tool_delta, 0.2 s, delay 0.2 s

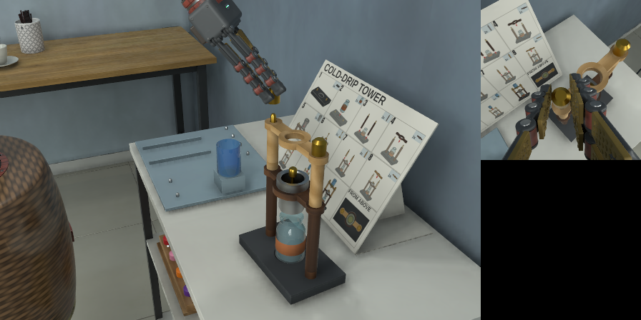R 49 314 846, 62 77 -15, -25 1 -97, 22. Base. Camera 664, -1 48 88, 100 2 0

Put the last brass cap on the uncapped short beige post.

R497501503499500501490 B500500500
